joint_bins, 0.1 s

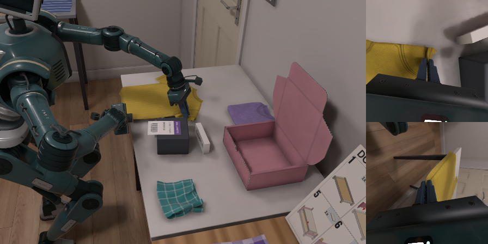R joints 89 74 -115 133 -79 22 -135, 342 -121 10, 19 77 -61, 0 62 79, 3. L joints 89 -17 -96 37 87 -69 22, 582 -154 22, 25 -18 -95, -56 -83 1, 5. Torso joints 252. Base. Camera 294 -1206 830, 20 76 -61, 97 -23 3

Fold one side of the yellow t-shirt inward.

134 124 128 131 111 138 150 5 129 132 129 134 127 128 136 16 128 128 128 128
